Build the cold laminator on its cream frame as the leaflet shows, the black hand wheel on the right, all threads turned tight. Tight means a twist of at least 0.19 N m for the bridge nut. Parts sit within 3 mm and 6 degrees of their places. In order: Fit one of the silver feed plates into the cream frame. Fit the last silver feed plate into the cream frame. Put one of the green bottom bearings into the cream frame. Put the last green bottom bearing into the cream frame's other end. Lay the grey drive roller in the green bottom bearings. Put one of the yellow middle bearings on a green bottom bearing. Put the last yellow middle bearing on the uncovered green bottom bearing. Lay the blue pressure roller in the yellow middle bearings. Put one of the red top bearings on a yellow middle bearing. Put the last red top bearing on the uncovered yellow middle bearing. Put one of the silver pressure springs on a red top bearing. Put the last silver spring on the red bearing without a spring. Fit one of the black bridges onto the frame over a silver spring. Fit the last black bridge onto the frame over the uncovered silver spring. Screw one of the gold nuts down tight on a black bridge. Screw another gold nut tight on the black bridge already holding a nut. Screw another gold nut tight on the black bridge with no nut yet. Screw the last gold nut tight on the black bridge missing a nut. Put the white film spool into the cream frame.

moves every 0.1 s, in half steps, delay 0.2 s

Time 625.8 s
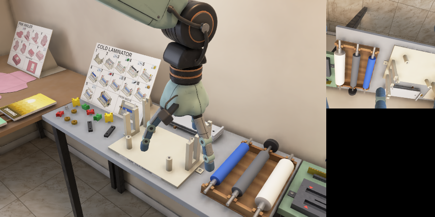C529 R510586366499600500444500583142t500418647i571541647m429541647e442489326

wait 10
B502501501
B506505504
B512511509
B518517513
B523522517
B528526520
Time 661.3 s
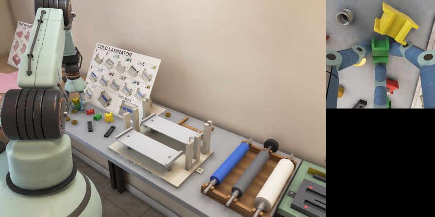C529 R400656532501600499595500531027t500481648i518511648m479512647e416536469

Rt500507498i496497499
Rt500508497i496496499
Rt500510496
Rt500510496
Rt500510495i496494498
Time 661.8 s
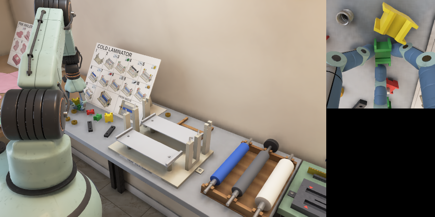C529 R400655532501600499595500531025t500485647i518513649m479512647e416536469

hold
R502500502
R504498502
R510496505
R518498507
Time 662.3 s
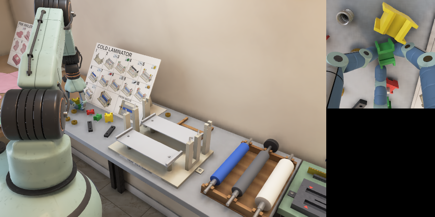C529 R400655532501600499595500531024t500489645i520515650m479512647e416536469

R521500509
R519502509
R512502507
R506504504
R502502500
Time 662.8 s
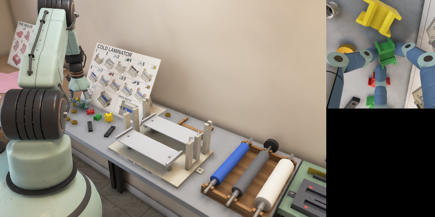C529 R405655534501600499595500531024t500490645i520516650m479512647e419537469

hold
hold
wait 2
Rt500497499i504502500m498501500
Ri503502500
Rt500496499i503502500
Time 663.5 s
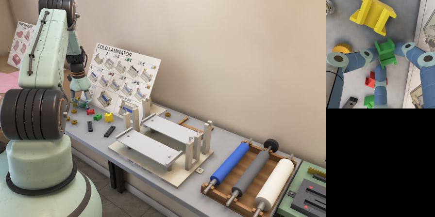C529 R405655534501600499595500531025t500489645i521516650m478513647e419537469

Rt500496499i503501500
Rt500496500i503500500
Rt500494501i504500499
Rt500492502i504500499
Rt500492502
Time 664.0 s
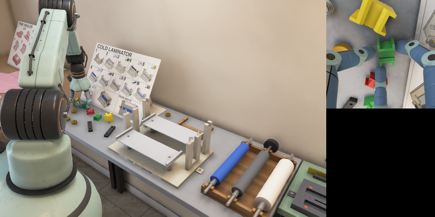C529 R405655534501600499595500531034t500482644i526517650m477513647e419537469

Rt500492502i503500499
Rt500493501
Rt500493501i501500499
Rt500494500i500500499
Ri498499498
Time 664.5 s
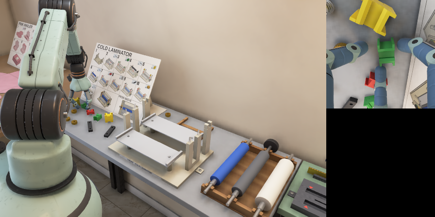C529 R405655534501600499595500531044t500470647i529517648m477513647e419537469

R500490500
R500478500500498500500
R502466502500492500500
R502460504500482502500
R504462508500472502500
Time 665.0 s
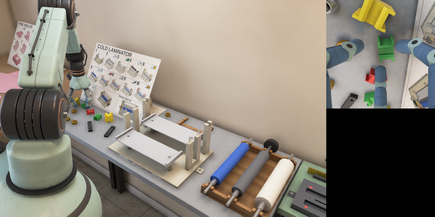C529 R405651535501600499594500534045t500466646i527516647m477513647e419535468

R507470510500462500500
R507482512500452500500
R507490514500450500500
R507498512500454500500
R504504508500462500500
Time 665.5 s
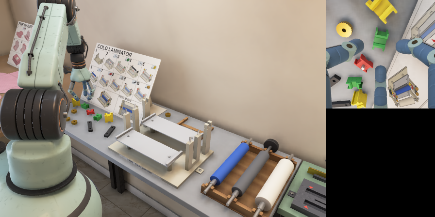C529 R407644538500600499572500569045t500466646i527516646m477513647e420532467

R502508506500476500500
R500510504500486500500
R500508502
hold
hold
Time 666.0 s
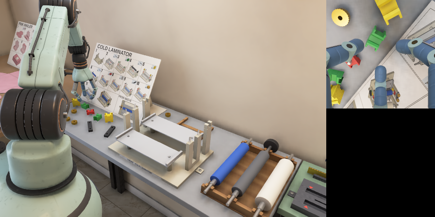C529 R407646539500600499559501581045t500466646i527516646m477513647e421535468

hold
Rt500498500i491494500m505497500
hold
hold
hold
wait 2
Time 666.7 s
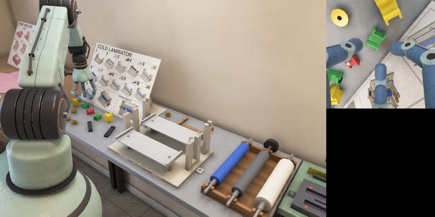C529 R407646539500600499559501580036t500464646i519510647m482511647e421535468

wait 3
R500510500
R500522502
R498532502
R498538500
R500534500
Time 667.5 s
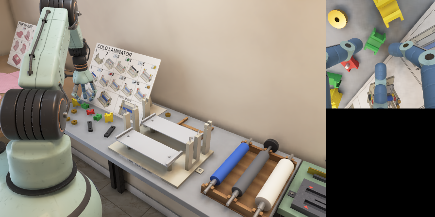C529 R407650539500600499559501580036t500464646i518510646m482511647e420537470

R500524500
hold
R500502500
hold
hold
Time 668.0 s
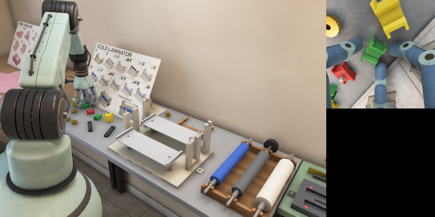C529 R407655539500600499559501580036t500464646i518510646m482511647e420540471

Rt500505502i496498501m504498501
hold
Rt500507501
Rt500509499i495498500m505497499
Rt500509498i495497499m505497499
Rt500509498
Rt500511497i494496498m505496498
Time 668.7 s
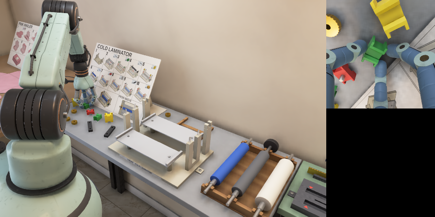C529 R407655539500600499559501580022t500474648i513508648m487508648e420540471

Rt500511496i494495497m506494497
Rt500512496i494493497m506492497
Rt500513495i495491496m505491496
Rt500514495i495490496m505490496
Rt500514494
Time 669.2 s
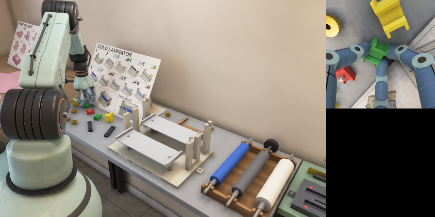C529 R407655539500600499559501580019t500476648i512509648m488509648e420540471

R500498500
R500488500
R502474498500498500500
R511456489500492500500
R523442477500484500500
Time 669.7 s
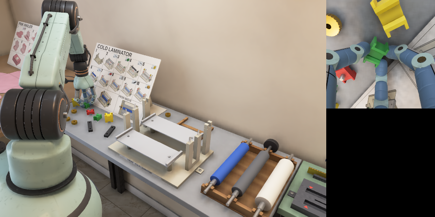C529 R407654539500600499559501581019t500476647i512508648m488508648e420538470

R539432457500472500500
R555430442500462500500
R566430432498454500500
R571434425498448500500
R575442423498446500500
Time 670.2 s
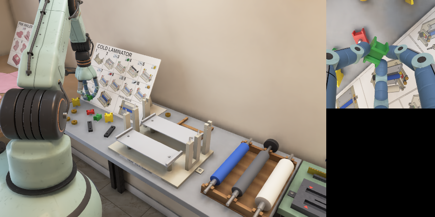C529 R417637528500600500538500593019t500476647i512508648m488508648e428519458

R579446419498444500500
R579452417498444498500
R581456417498442498500
R581460417498442500500
R585464415500440500500
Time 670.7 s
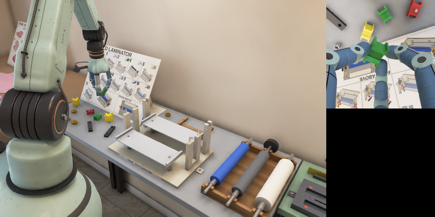C529 R440621505499600500481500598019t500476647i512508648m488508648e438502438

R585474415500440498500
R581482417498442498500
R570496428498448498500
R558508440498458498500
R541522457498470498500
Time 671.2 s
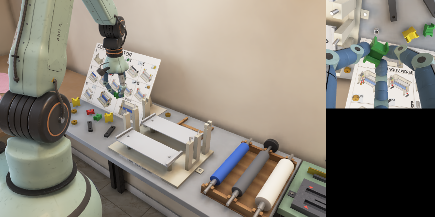C529 R459614484499600500437499578019t500476647i512508648m488508648e443493421

R526532474498482500500
R513532487500492500500
R504528496
hold
R500504500500500498500
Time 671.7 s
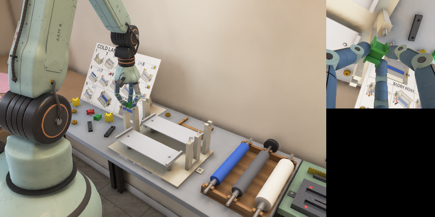C529 R468621476499600500423499564019t500476647i512508648m488508648e446494422

hold
hold
hold
R498502500500500502500
R498506500
R500506500500502502500
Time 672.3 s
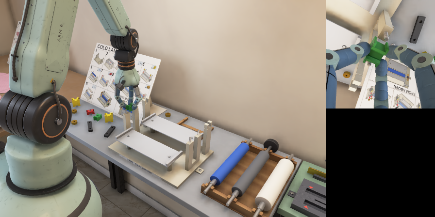C529 R467622476499600500423500563019t500476647i512508648m488508648e446494422

R500504500
R500506500
R500508500
R500508500
R500508500
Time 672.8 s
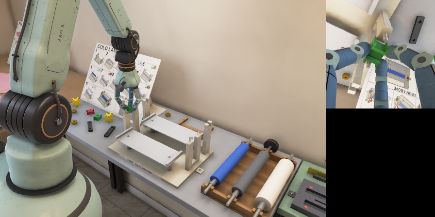C529 R467624476498600500423499564019t500476647i512508648m488508648e447495423

R500500500
hold
hold
hold
hold
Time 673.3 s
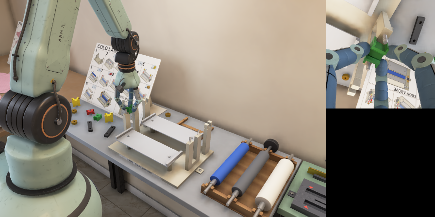C529 R467624475498600500423499564019t500476647i512508648m489508647e447495423

hold
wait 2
R498502500
R498504500
R500506500
hold
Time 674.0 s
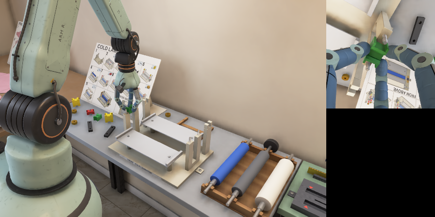C529 R467625476498600500423499564019t500476647i512508648m488508648e447495424

hold
hold
R500508500
R500516500
R500524500
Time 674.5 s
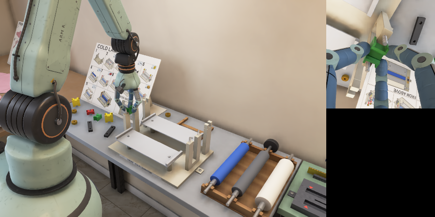C529 R467626476498600500423498564019t500476647i512508648m488508648e447496424

R500532500
R500542500502500500500
R500548500
R500548500
R500546500
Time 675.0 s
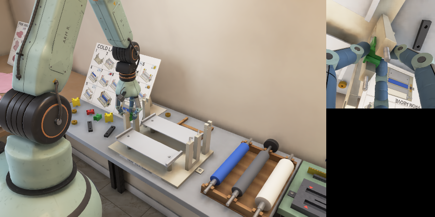C529 R467635476498600501423498564019t500476647i512508648m488508648e450500431

R500540500
R500532500
R500522500
R500514500
hold
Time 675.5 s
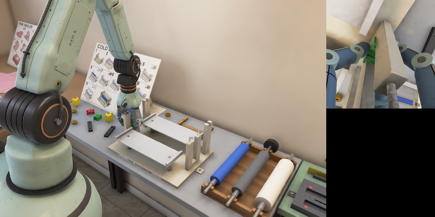C529 R467646476498600501423498564019t500476647i512508648m488508648e454505438

R500502500500498500500
R500500500
hold
Rt500495500i504502500m496502500
Rt500496499
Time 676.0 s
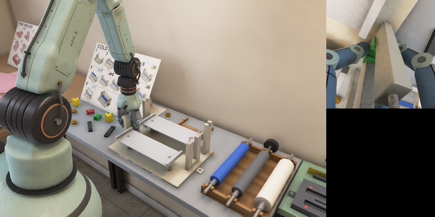C529 R467646476498600501423498563019t500476647i512508648m488508648e454506438

Rt500496498
Rt500495498i504502499m496502499
Rt500491500i503501500m497502500
Rt500492501i501501500m499501500
Ri501500500m499500500
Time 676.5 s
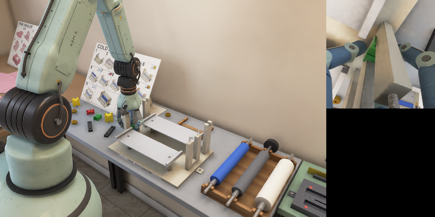C529 R467646476498600501423498563032t500468646i517511647m483511647e454506438

Rt500499501
Rt500501500
Rm499499500
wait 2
R500486500
R500470500
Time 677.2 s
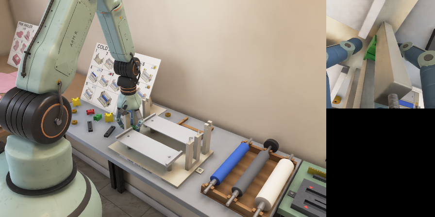C529 R467646476498600501423498563035t500464647i518511647m482510647e454506438

R500448500
R500428500500502500500
R496410502500508500500
R492404506500516500500
R487414513500530502500
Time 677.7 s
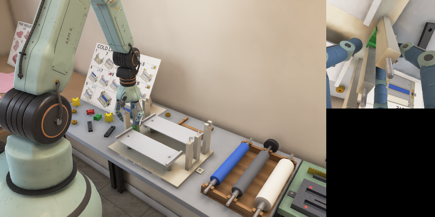C529 R467633476498600501424498565035t500464647i518511647m482510647e449497427

R479436517498544502500
R471456524498558502500
R466472528498570502500
R462490534498580500500
R456504537498588500500
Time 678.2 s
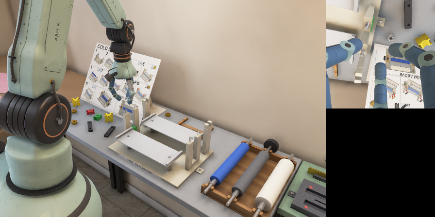C529 R462614480498600501455498589035t500464647i518511647m482510647e443492419

R456516537498592502500
R456524537498594502500
R456532539500592502500
R456538537500592500500
R456542537500592500500
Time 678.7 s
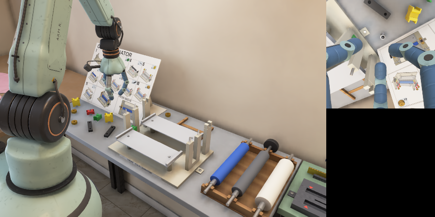C529 R450617490499600500537500593035t500464647i518511647m482510647e440496428

R456546537500592502500
R456550537500592502500
R456554535500592500500
R458556535500590500500
R460554533500584500500
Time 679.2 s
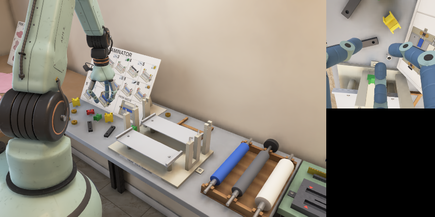C529 R438630500499600500595501532035t500464647i518511647m482510647e437505443

R466548528500570500500
R475540522502556500500
R483532515502540500500
R489524509500524500500
hold
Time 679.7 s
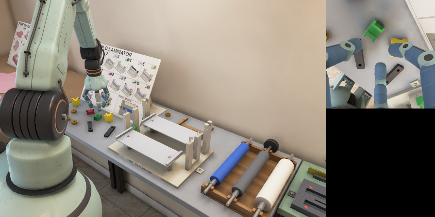C529 R428644508500600499593500464035t500464647i518511647m482510647e433514453

hold
hold
R500500500
R500502500
R502512500
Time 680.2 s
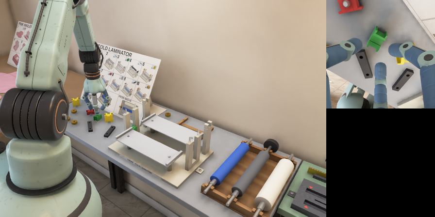C529 R428645509500600499592500460035t500464647i518511647m482510647e433515454

R504522500500502500500
R504532502
R504538500
R502534500
R500522500
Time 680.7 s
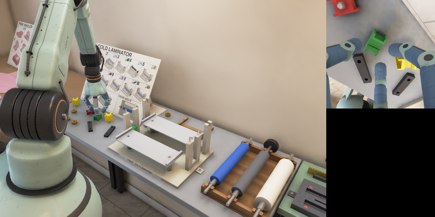C529 R428651509500600499591500460035t500464647i518511647m482510647e433519458

R500510500
R500504500
hold
hold
Rt500507501i497497501m504498501
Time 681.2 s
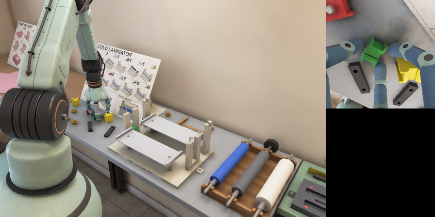C529 R429655509500600499591500460035t500464647i518511647m482510647e433521459

Rt500506501
Rt500506501i496497500
Rt500508500i494497499m506497499
Rt500508499
Rt500509499i496498499
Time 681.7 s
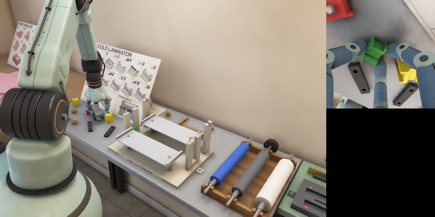C529 R429655509500600499591500460023t500472648i514508648m486508648e433521459

Rt500511497i494496497m505495497
Rt500512496i493493496m506493496
Rt500514495i494492496m506492496
Rt500514494i495490496m505490496
Rt500514494
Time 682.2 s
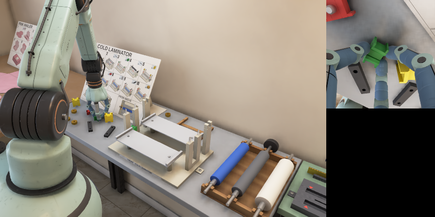C529 R429655509500600499591500460019t500476648i511509648m488509648e433521459

Rt500515494
R500498500
R500486500
R502470498
R506450496
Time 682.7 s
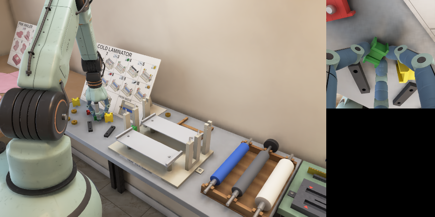C529 R429654509500600499591500460019t500476648i511509648m488508648e433520459

R511434489
R527418478500502500500
R542408465500504500500
R559412452500504500500
R570422441498506500500
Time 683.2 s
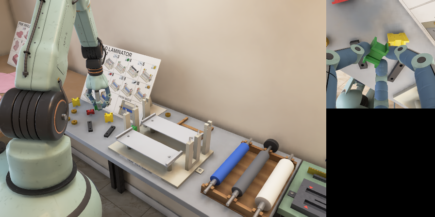C529 R434635504500600500591500458019t500476648i511509648m488508648e436507446

R580432433498508500500
R586442429498506500500
R590452426498506500500
R592460426498508500500
R593466424500508498500
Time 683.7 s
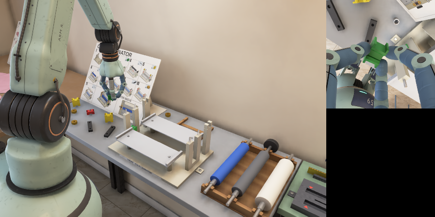C529 R456617486499600500588501453019t500476648i511509648m488508648e442495424

R595472422500508498500
R595478420498508498500
R597484422498508498500
R597490422498508498500
R599494420498508500500
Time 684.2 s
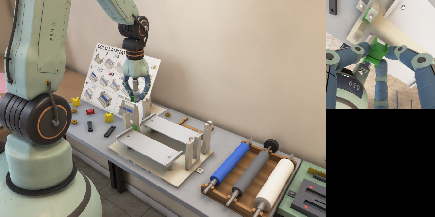C529 R481610465499600501584501446019t500476648i511509648m488508648e445490410

R597498420498506500500
R599502420498508498500
R599510420498508498500
R597518420498508498500
R588526428498506498500
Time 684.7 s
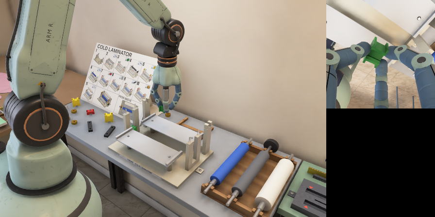C529 R508609443498600501580502440019t500476648i511509648m488508648e452491407

R576534437498506498500
R557540454
R536542472498502498500
R519538487500502498500
R506528496
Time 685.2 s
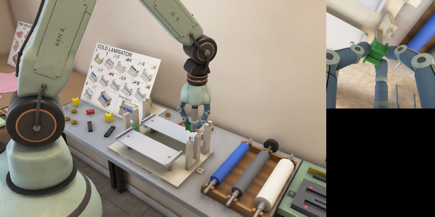C529 R525618429498600500578501437019t500476648i511509648m488508648e466496408

R500516498
hold
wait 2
R500502500
R502506502500498500500
R502510502
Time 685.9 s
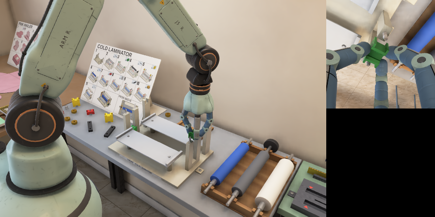C529 R526622428499600500577501436019t500476648i511509648m488508648e469498408

R500510502
R500508500
R500508500
R500508500
R500500500
